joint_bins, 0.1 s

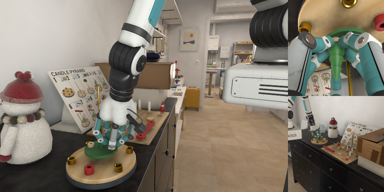R joints -44 34 123 -53 21 76, 444 270 1048, 32 -10 -94, 91 31 27, 24, tips 0 -19 147, 18 -6 146, 12 16 146, -12 16 146, -19 -6 146. Torso joints 899. Base. Camera 113 638 1291, 50 -84 -22, -86 -52 0

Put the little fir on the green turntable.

128 128 128 128 128 128 39 128 128 128 130 128 128 128 130 128 128 130 128 126 128 128 128 128 128 128
